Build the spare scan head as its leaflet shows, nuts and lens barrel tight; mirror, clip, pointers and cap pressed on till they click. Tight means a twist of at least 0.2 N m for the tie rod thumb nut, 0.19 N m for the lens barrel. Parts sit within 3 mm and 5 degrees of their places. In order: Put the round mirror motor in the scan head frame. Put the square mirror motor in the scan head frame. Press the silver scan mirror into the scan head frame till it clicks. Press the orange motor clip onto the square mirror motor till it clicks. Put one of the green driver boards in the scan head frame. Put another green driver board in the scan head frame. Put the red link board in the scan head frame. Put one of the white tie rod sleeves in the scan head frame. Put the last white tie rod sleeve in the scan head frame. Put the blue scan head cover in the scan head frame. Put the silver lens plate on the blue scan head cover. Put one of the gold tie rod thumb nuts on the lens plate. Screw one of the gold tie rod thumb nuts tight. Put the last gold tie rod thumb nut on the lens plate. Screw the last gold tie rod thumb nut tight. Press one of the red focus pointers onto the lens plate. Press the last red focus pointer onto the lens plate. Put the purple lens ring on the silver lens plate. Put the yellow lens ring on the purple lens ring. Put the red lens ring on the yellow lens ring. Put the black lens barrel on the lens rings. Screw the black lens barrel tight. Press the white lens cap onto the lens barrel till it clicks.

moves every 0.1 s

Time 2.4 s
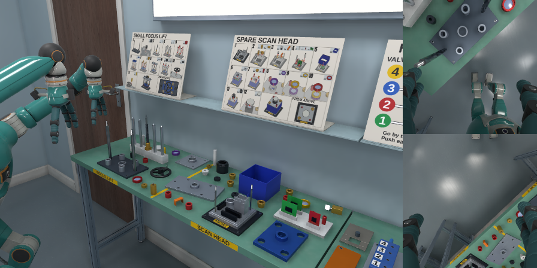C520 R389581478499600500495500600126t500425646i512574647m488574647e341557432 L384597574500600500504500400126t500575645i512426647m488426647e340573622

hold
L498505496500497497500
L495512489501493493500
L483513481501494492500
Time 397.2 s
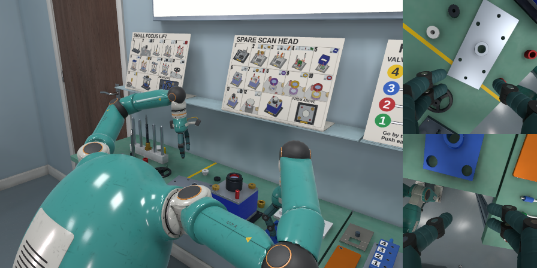C520 R554632416500600500591500458048t500467645i512532647m488532646e535596347 L481623538512599498492499400063t500540645i512460647m488460646e409587568

L489532515501493512500
L494519508501497507500
L498506502501499503500
hold
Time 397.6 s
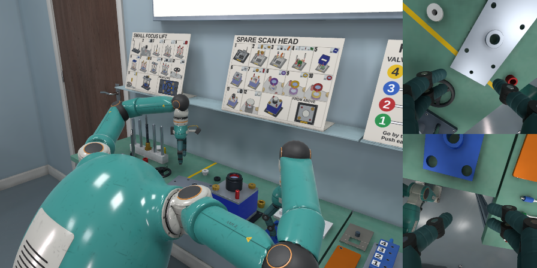C520 R554632416500600500591500458048t500467645i512532647m488532646e535596347 L478631543500600500499500400063t500540645i512460647m488460646e410590569

hold
hold
B500503500
L500500500 B500507500
B500513499
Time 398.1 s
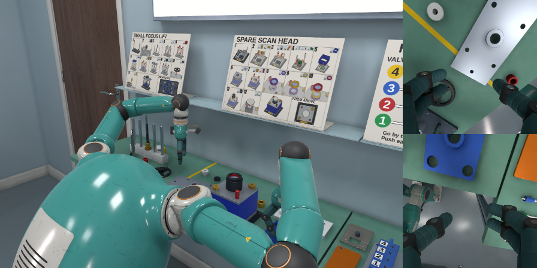C520 R554633416500600500591500458048t500467645i512532647m488532646e534596348 L477631543500600500499500400063t500540645i512460647m488460646e409590569

B500518499
B500523499
B499527499
B499531499
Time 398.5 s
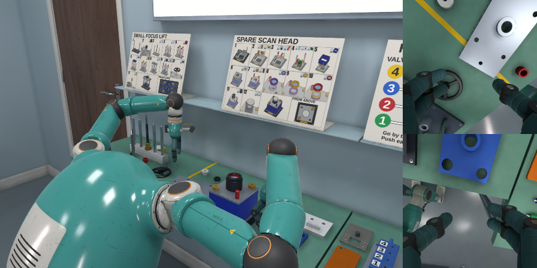C520 R548633421500600500591500457048t500467645i512532647m488532646e527596354 L471631548500600500499500400063t500540645i512460647m488460646e403590575

B500533499
B500535499
B500537499
B499537498
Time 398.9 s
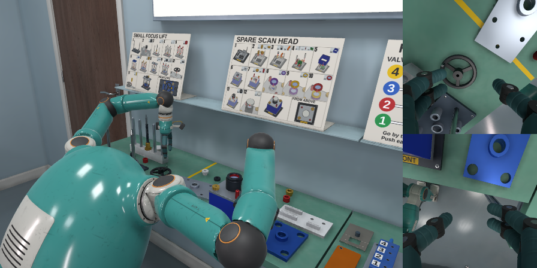C520 R535633431500600500590500457048t500467645i512532647m488532646e515596363 L459631559500600500498500400063t500540645i512460647m488460646e392590585

B499536498
B500535499
B500533499
B500530499
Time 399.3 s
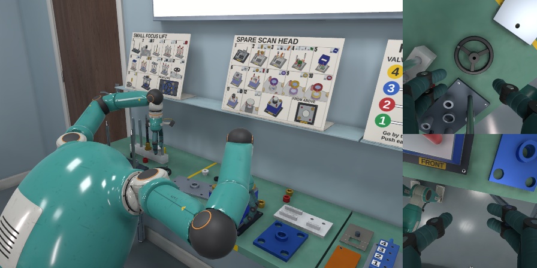C520 R523632441500600500590500457048t500467645i512532647m488532646e503596372 L447631569500600500498500400063t500540645i512460647m488460646e381590595

B499527499
B499523499
B500518499
B500513499
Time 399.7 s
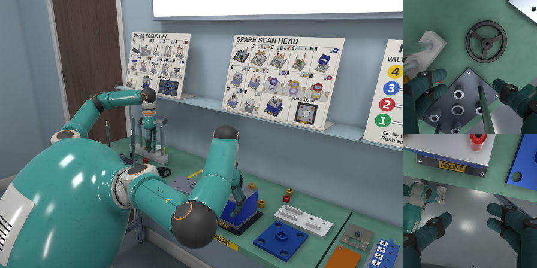C520 R516632446500600500590500457048t500467645i512532647m488532646e495596379 L440631574500600500498500400063t500540645i512460647m488460646e373590602

B500508500
hold
hold
hold
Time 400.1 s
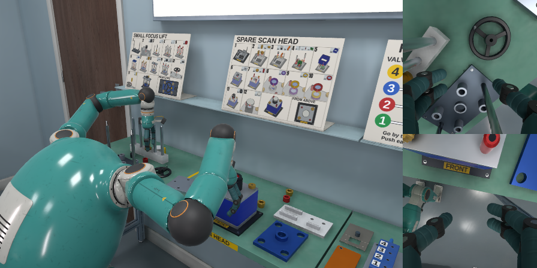C520 R513632448500600500590500456048t500467645i512532647m488532646e493596380 L438631576500600500498500400063t500540645i512460647m488460646e372590603

hold
hold
L490498507499493500500t500505500i500496500m500495500
L479497515498486499500
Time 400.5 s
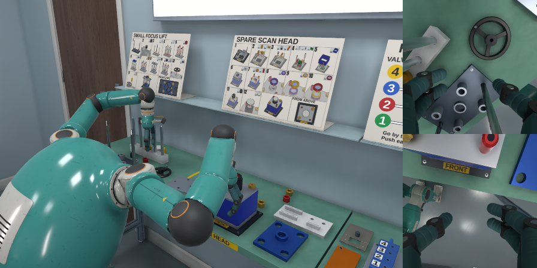C520 R514633448500600500590500456048t500467645i512532647m488532646e493596380 L437631577500600500501500400065t500541645i512460647m488460646e370590603

L467495522496480498500m500496500
L460494527495475498500
L456493530495472498500
L455493530496471498500
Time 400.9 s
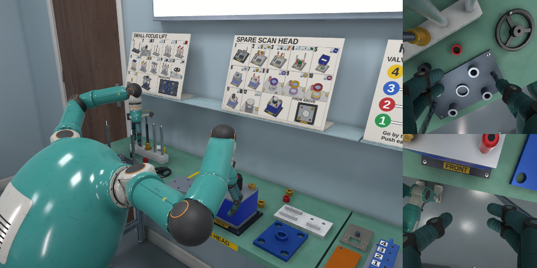C520 R514632448500600500590500456048t500467645i512532647m488532646e493596380 L424629586503600495530494405072t500545645i512457647m488456646e348590601

L456493530496471497500
L458495530496471497500
L463498530497472499500
L468502530497472501500
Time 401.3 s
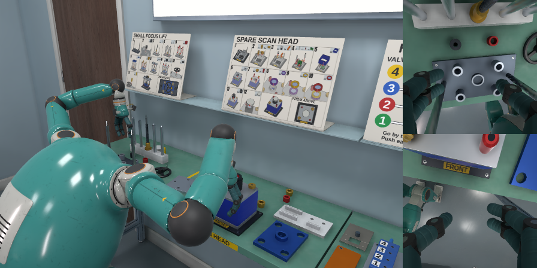C520 R514632448500600500590500456048t500467645i512532647m488532646e493596380 L403626601511599492571486431072t500545645i512456647m488456646e327591593

L475507529496471502500
L481510528495471503500
L485512528494472503500
L486513528494472503500
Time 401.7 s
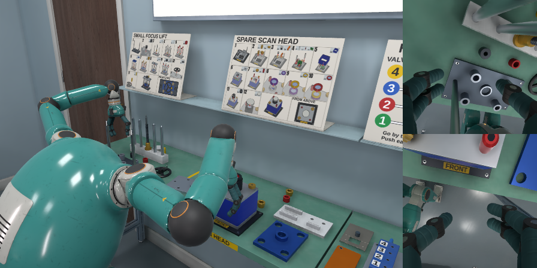C520 R514632448500600500590500456048t500467645i512532647m488532646e493596380 L394630613512599489594485468072t500545645i512456647m488456646e322591590

L486514527494472503500
L486514527493472502500
L486514528493472501500
L486513528493472501500
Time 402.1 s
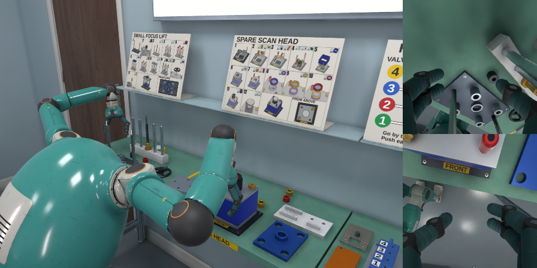C520 R514632448500600500590500456048t500467645i512532647m488532646e493596380 L388636625515598484598487511072t500545645i512456647m488456646e322592590

L486513527494472500500
L487514527494472499500
L492514528494471497500
L500514529495471496500
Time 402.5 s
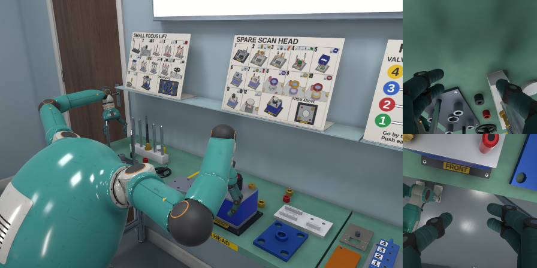C520 R514632448500600500590500456048t500467645i512532647m488532646e493596380 L384642637524595482585488552072t500545645i512456647m488456646e322594591

L511514531497472495500
L521514532499472494500e513502509
L532514532500471494500
L540512531501472495500
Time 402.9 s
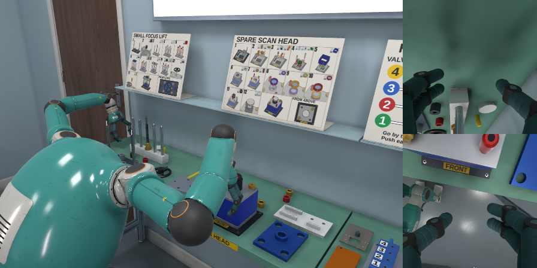C520 R514632448500600500590500456048t500467645i512532647m488532646e493596380 L393648651538592492554485583072t500545645i512456647m488456646e328596595

L548512527500474497500
L554508520499477499500
L557504503496485499500
L556500486493496497500
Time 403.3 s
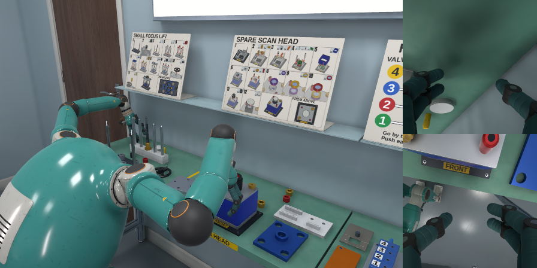C520 R514632448500600500590500456048t500467645i512532647m488532646e493596380 L411652659541591502526486595072t500545645i512456647m488456646e342599602

L548497471491507495500
L539496463490514494500
L530496465491514494500
L523497473493512495500
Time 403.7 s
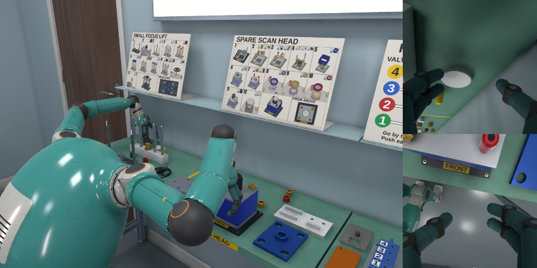C520 R514633448500600500590500456048t500467645i512532647m488532646e493596380 L432650644547587483538498592072t500545645i512456647m488456646e350602604

L513498485496507497500
L504499495
hold
hold
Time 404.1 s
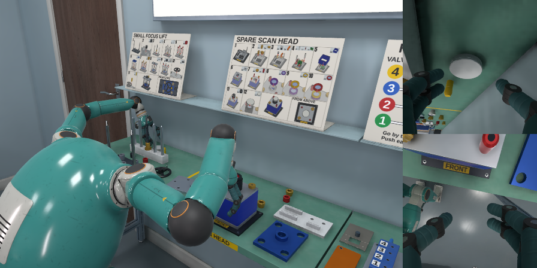C520 R514632448500600500590500456048t500467645i512532647m488532646e493596380 L436650640548585477544500590072t500545645i512456647m488456646e352603605

L501504498502500505500
L504508496505500511500e512493501
L506510494507500516500e518490501
L506511495509500519500
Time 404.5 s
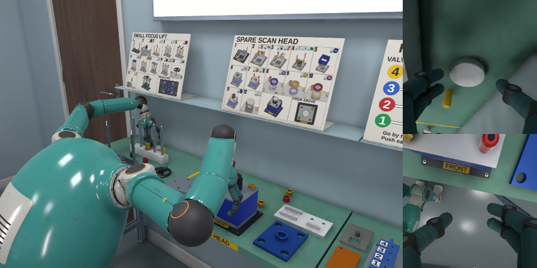C520 R514633448500600500590500456048t500467645i512532647m488532646e493596380 L437653639532593484544500590072t500545645i512456647m488456646e356600605

L506511495509500518500
L506510495508500516500
L505509496506500514500
L504508497505500512500
